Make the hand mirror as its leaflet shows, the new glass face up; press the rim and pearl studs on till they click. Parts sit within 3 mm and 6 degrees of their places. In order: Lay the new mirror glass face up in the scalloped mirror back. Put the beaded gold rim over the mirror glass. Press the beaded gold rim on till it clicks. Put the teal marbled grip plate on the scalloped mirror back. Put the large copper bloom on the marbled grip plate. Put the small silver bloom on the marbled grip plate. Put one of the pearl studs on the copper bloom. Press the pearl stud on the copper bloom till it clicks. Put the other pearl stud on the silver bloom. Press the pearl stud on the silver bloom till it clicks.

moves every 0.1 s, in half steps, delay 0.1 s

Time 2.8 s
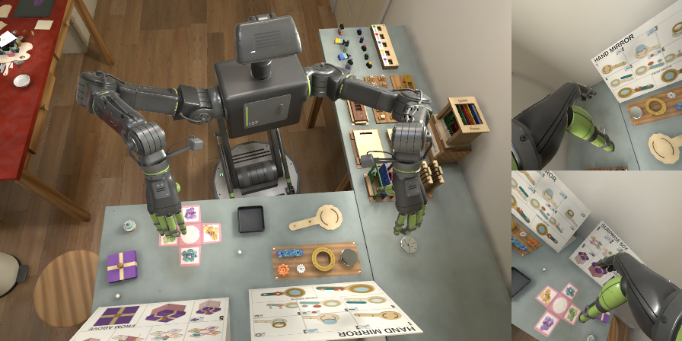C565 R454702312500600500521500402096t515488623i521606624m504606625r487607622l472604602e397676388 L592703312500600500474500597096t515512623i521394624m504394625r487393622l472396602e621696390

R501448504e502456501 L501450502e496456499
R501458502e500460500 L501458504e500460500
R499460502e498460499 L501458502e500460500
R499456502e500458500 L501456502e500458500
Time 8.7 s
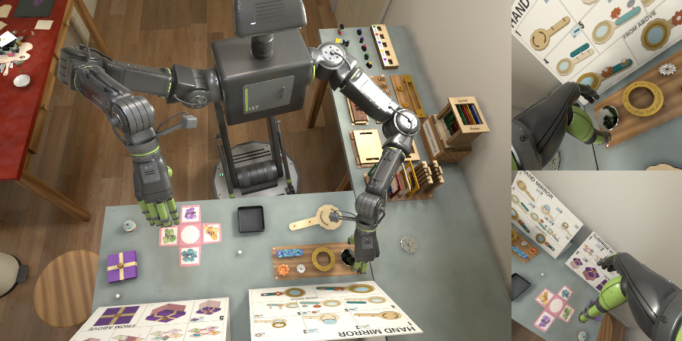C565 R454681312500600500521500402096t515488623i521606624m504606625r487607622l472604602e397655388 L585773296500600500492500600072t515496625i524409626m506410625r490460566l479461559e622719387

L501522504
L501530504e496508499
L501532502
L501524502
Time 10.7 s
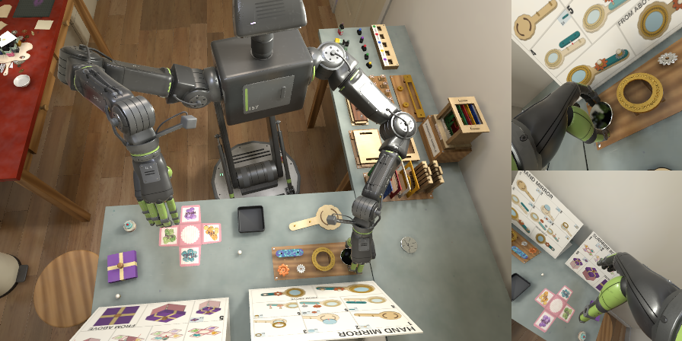C565 R454681312500600500521500402096t515488623i521606624m504606625r487607622l472604602e397655388 L585781296500600500492500600056t515490625i524418626m506420625r490460566l479461559e621722388

Lt500501500i500505500m500499500
Lt500498500i500501500m500502500
Lt500493499i500502499m500504499r500500498l500499499
Lt501487499i499504499m500506498r500500497l501500497
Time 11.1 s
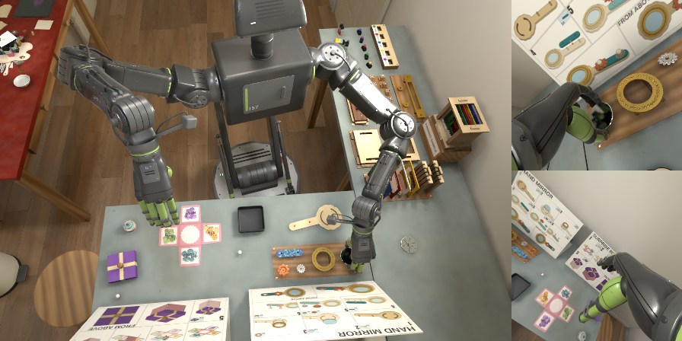C565 R454681312500600500521500402096t515488623i521606624m504606625r487607622l472604602e397655388 L585781296500600500492500600055t515491625i524422626m506421626r490460566l479461559e621722388

Li499505499l501499497
Lt500487499i499507500m500507499r500500497
Lr500500497l501499498
Ll500500498
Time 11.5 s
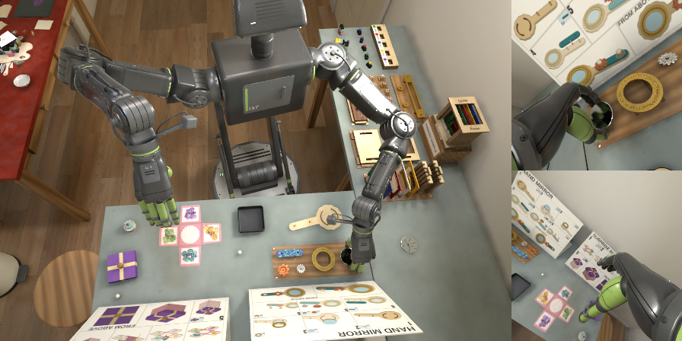C565 R454681312500600500521500402096t515488623i521606624m504606625r487607622l472604602e397655388 L585781296500600500492500600052t515489624i524422625m506423625r490460563l479460556e621722388

Lr500500497l500500498
hold
Lr500500497l500499498
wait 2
L501486502t501487499r499499499l500499498
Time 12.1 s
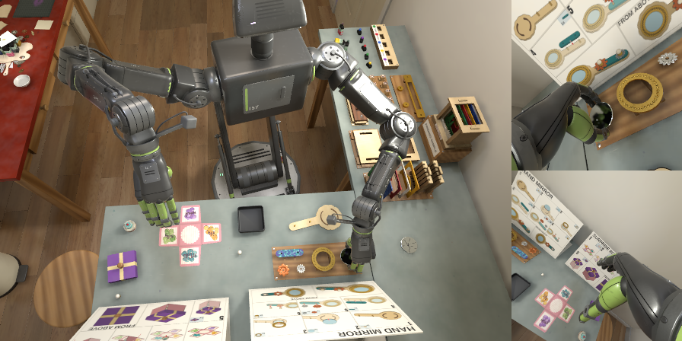C565 R454681312500600500521500402096t515488623i521606624m504606625r487607622l472604602e397655388 L585781296500600500492500600052t515489624i524422626m506423625r491460558l479459553e621722388

L501470502
L503450505
L505438512500498500500r500499499
L511444528
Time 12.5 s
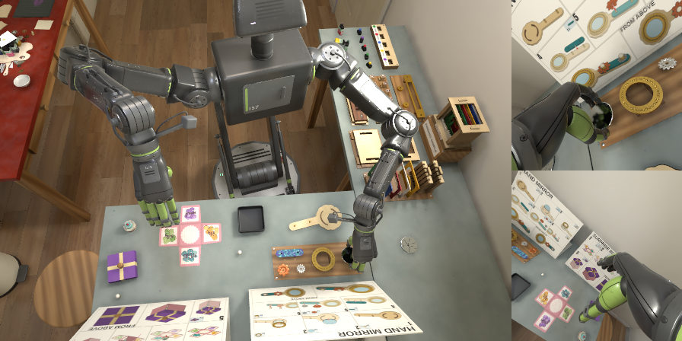C565 R454681312500600500521500402096t515488623i521606624m504606625r487607622l472604602e397655388 L585775296500600500493500600052t515489624i524422626m506423625r490459557l478458551e622720388

L520460545500498500500
L526480555500496500500r500498499
L527494558
L523502550502498501500e527492539
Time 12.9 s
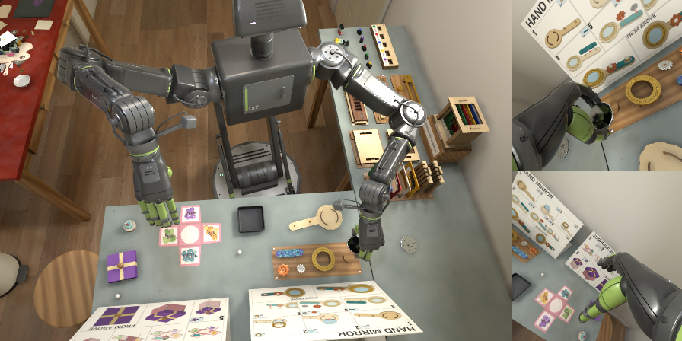C565 R454681312500600500521500402096t515488623i521606624m504606625r487607622l472604602e397655388 L589767305500600499490501600052t515489624i524422626m506423625r490458556l478458551e628716395

L518502538
L511502526
L505502518
L502500509
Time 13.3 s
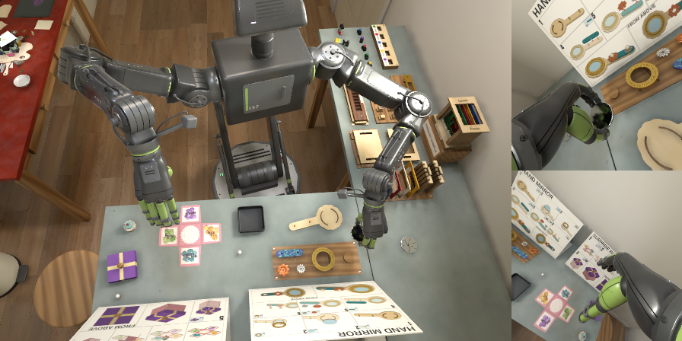C565 R454681312500600500521500402096t515488623i521606624m504606625r487607622l472604602e397655388 L593768313500600500489500599052t515489624i524422626m506423625r490457556l478458551e633715403

hold
hold
hold
B500497501
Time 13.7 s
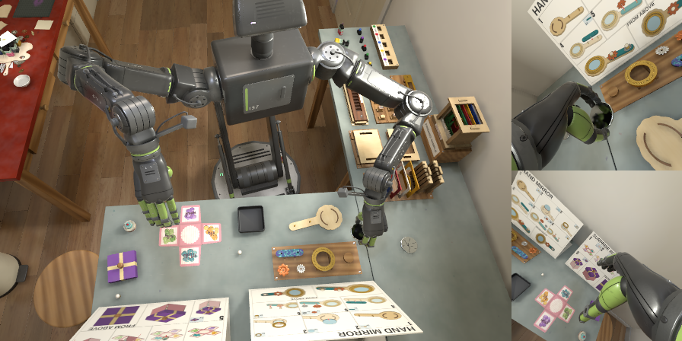C565 R454681312500600500521500402096t515488623i521606624m504606625r487607622l472604602e397655388 L593768314500600500489500599052t515489624i524422626m506423625r490457556l478458551e633715403

B499487505
B499473511
B499461516
B498452519
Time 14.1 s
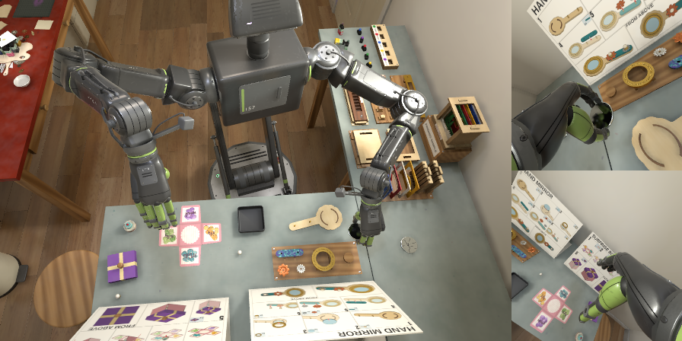C565 R451680310499600500524500403096t515488623i521606624m504606625r487607622l472604602e392655385 L590768315499600500487500599052t515489624i524422626m506423625r490457556l478458551e628715404

B498446522
B499446522
B499451520
L508500502 B498459517
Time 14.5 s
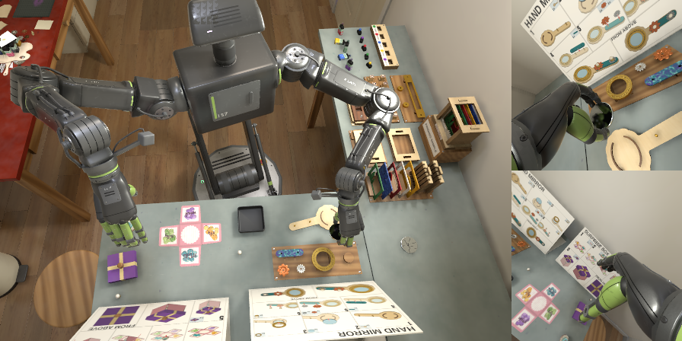C565 R434681300501600500530500404096t515488623i521606624m504606625r487607622l472604602e374655372 L573767314500600500481500598052t515489624i524422626m506423625r490457556l478458551e609715406

B499470513
B500485507
hold
hold
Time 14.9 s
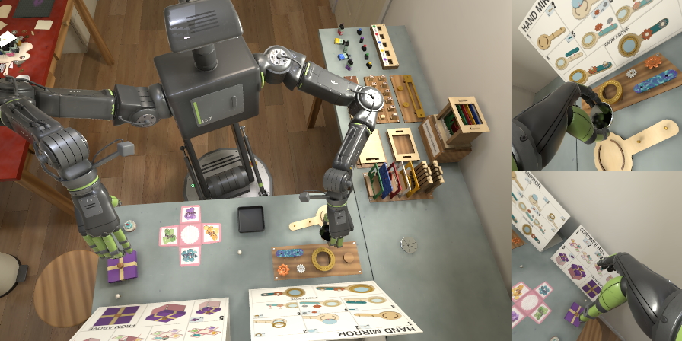C565 R428681295501600500533500405096t515488623i521606624m504606625r487607622l472604602e364654364 L566768313500600500478500597052t515489624i524422626m506423625r490457556l478458551e597715407

hold
hold
hold
hold
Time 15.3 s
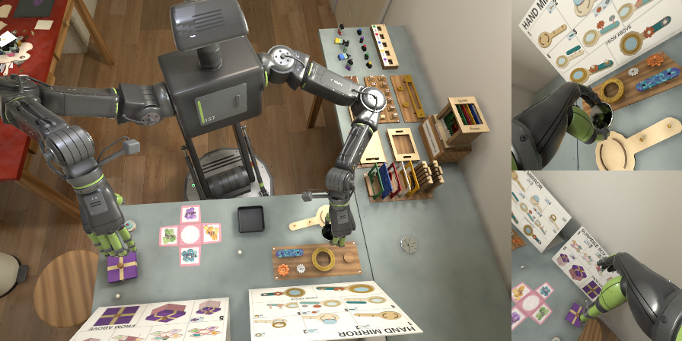C565 R430681295500600500533500405096t515488623i521606624m504606625r487607622l472604602e364655364 L568768314500600500478500597052t515489624i524422626m506423625r490457556l478458551e597715407

hold
hold
hold
L504494516
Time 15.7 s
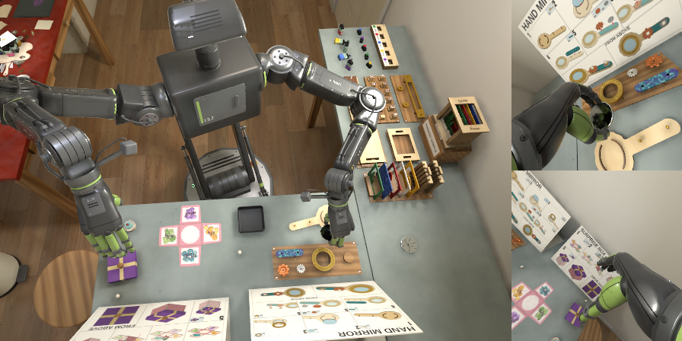C565 R429681295500600500533500405096t515488623i521606624m504606625r487607622l472604602e363655364 L567768314500600500478500597052t515489624i524422626m506423625r490457556l478458551e597715407

L507492533
L513492556500498500500
L519498572500496500500
L518510569
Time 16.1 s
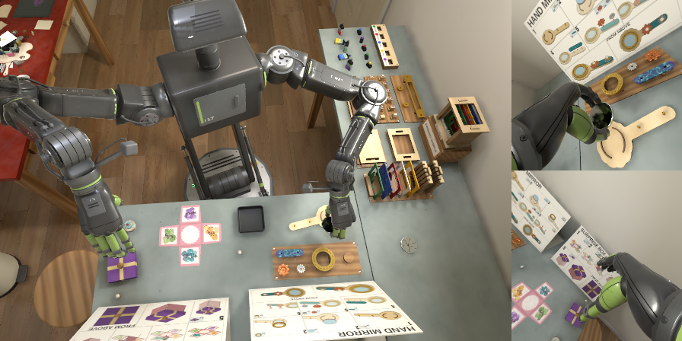C565 R429681295500600500533500405096t515488623i521606624m504606625r487607622l472604602e363655364 L569767322500600500477500597052t515489624i524422626m506423625r490457556l478458551e599714413

L515524556500498500500
L509534534
L504540516502498501500
L501532504
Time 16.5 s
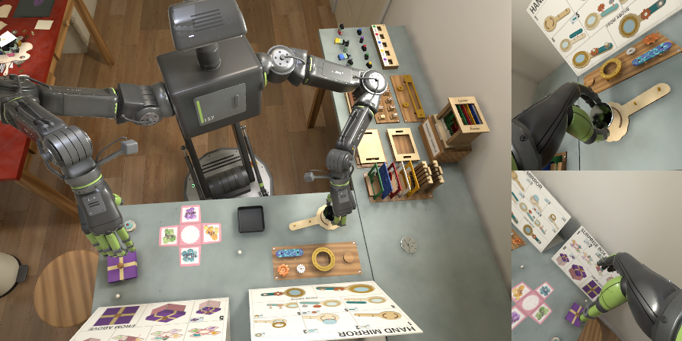C565 R429681296500600500533500405096t515488623i521606624m504606625r487607622l472604602e364655364 L572773332500600500475500597052t515489624i524422626m506423625r490457556l478458551e601714424

L499518502
L499506502
hold
hold
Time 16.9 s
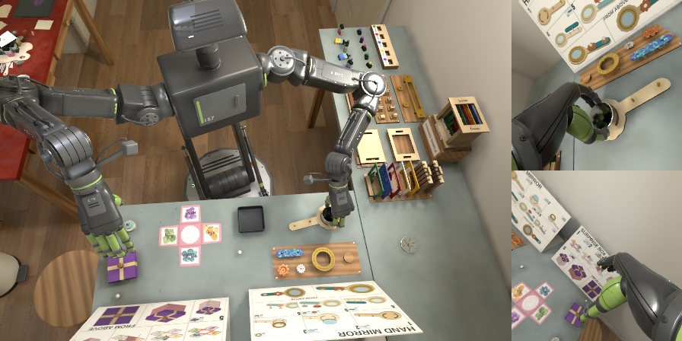C565 R429681295500600500533500405096t515488623i521606624m504606625r487607622l472604602e364654364 L572777332500600500475500597052t515489624i524422626m506423625r490457556l478458551e601716424

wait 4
L498498499
hold
hold
hold
L501500502
L504502501
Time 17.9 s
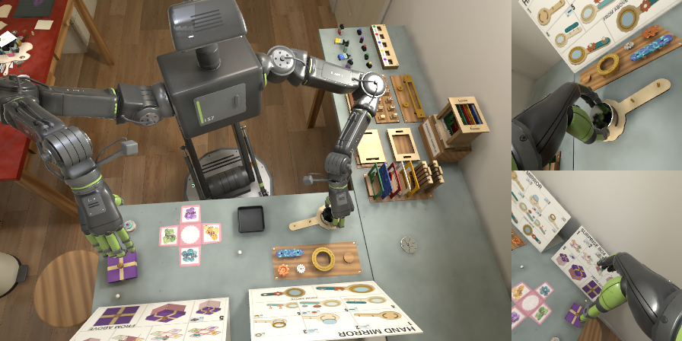C565 R429681295500600500533500405096t515488623i521606624m504606625r487607622l472604602e364654364 L572777332500600500475500597052t515489624i524422626m506423625r490457556l478458551e601716424

L504506501
L501508502
L499508502
L499508502
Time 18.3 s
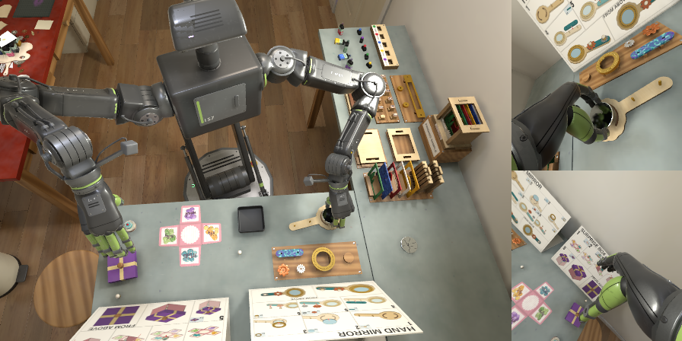C565 R429681295500600500533500405096t515488623i521606624m504606625r487607622l472604602e364654364 L573778332500600500475500597052t515489624i524422626m506423625r490457556l478458551e601717424

L499508502
L499508502
L499506502
L499506502
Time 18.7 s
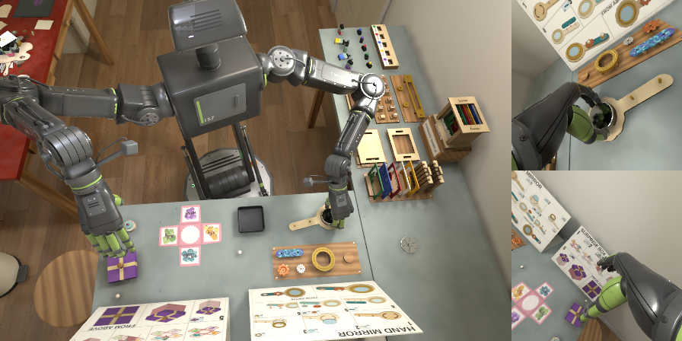C565 R429681295500600500533500405096t515488623i521606624m504606625r487607622l472604602e364654364 L573781332500600501475499597052t515489624i524422626m506423625r490457556l478458551e600718424

L499504502
hold
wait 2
L499498502t501493499i500504499m500504499
L499498504t500499500i500501500m500501500
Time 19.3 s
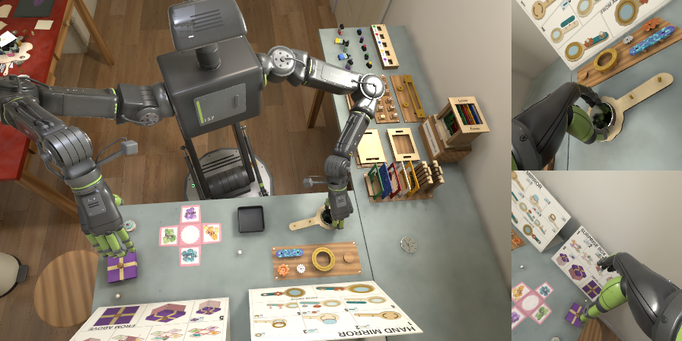C565 R429681295500600500533500405096t515488623i521606624m504606625r487607622l472604602e364654364 L573782332500600500475500597052t515489624i524422626m506423625r490457556l478458551e600718424

Lt500502500i500498500m500498500
L499498504t500503500i500496500m500496500
L498498506t500508500i500488500m500488500r500501502l500501501
L498494506t500519499i500478499m500477499r500502504l500501503
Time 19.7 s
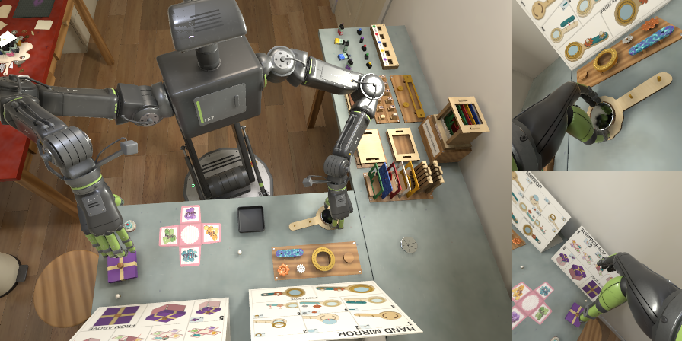C565 R429681295500600500533500405096t515488623i521606624m504606625r487607622l472604602e364654364 L573782332500600500475500597058t515492624i524419626m506420626r490457556l478458551e600718424

L499484504t500514500i500482500m500481500r500503505l500502506
L500470500r500501506
L499452496500504500500i500499500l500500502e505476497
L496438484500508500500t500499500r500499503l501500502
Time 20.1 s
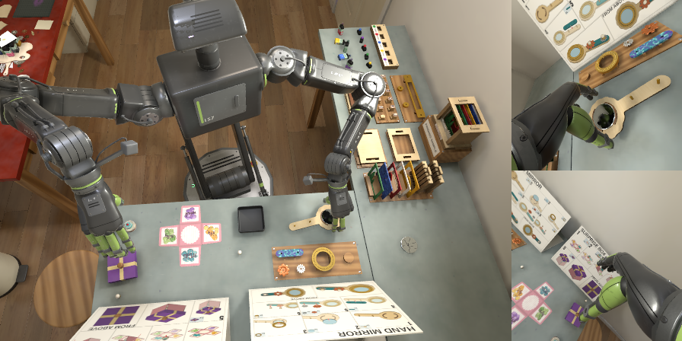C565 R429681295500600500533500405096t515488623i521606624m504606625r487607622l472604602e364654364 L572777332500600500475500597095t515508624i524398626m506399626r490459562l478461556e601717424

L489444459500508500500r500500502
L481460434500510500500r500500502
L477478412500512500500l500500502
L475488404500512500500r500501501
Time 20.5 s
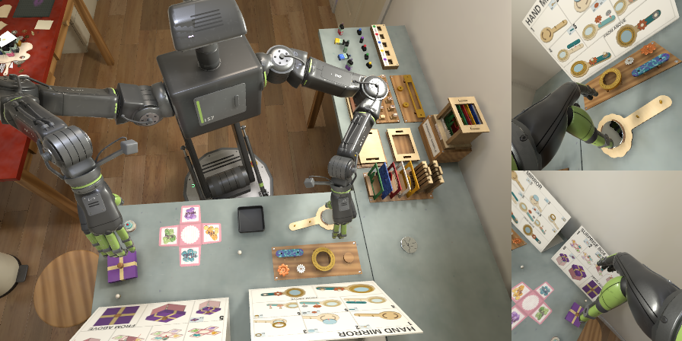C565 R429681295500600500533500405096t515488623i521606624m504606625r487607622l472604602e364655364 L570767322500600500482500598093t515507624i524399626m506399626r490459565l479461558e600714417

L475496406498512499500
L477500412498510499500e464502421
L481508428498508499500e466502436
L487516444498508499500
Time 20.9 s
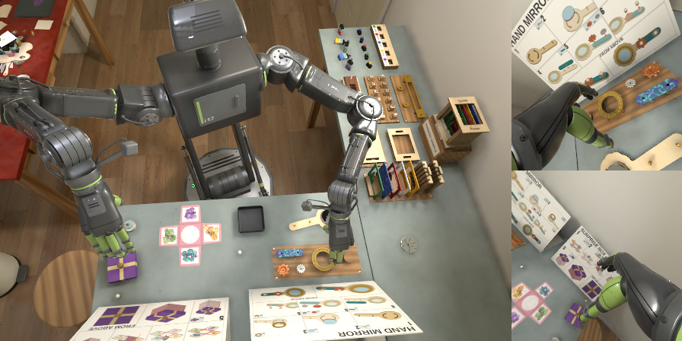C565 R429681295500600500533500405096t515488623i521606624m504606625r487607622l472604602e364655364 L565767301500600501490499600093t515507624i524399626m506399626r490460566l478461559e593715398

L491526466498506499500
L496530486498504499500
L501526498
L501516502
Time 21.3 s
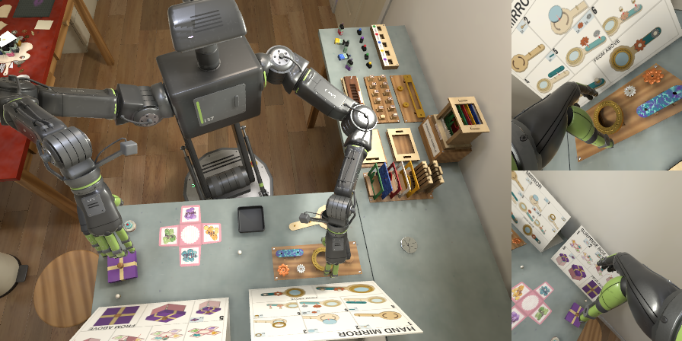C565 R429681295500600500533500405096t515488623i521606624m504606625r487607622l472604602e363655364 L563773295500600501495499600093t515507624i524399626m506399626r490460566l478460559e588717391

L501506502
hold
hold
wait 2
L499506502
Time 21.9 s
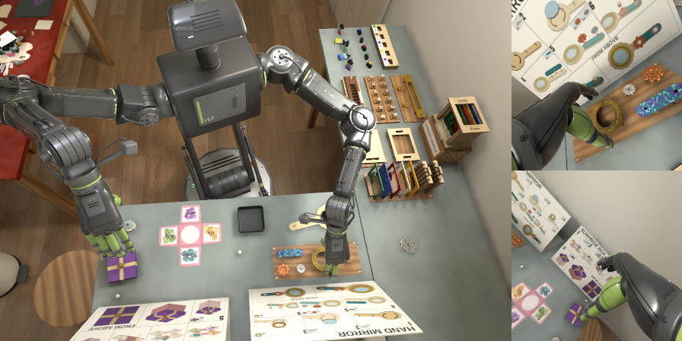C565 R429681295500600500533500405096t515488623i521606624m504606625r487607622l472604602e363655364 L563775295500600500495500600093t515507624i524399626m506399626r490460566l478460559e588719391

L498514501
L498520501
L498520501
L499516502
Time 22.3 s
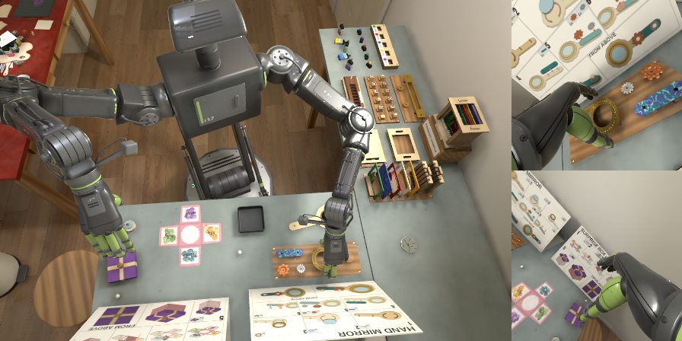C565 R429681295500600500533500405096t515488623i521606624m504606625r487607622l472604602e363655364 L563779294500600500494500600093t515507624i524399626m506399626r490460566l478460559e587720391

L499510502
hold
hold
hold
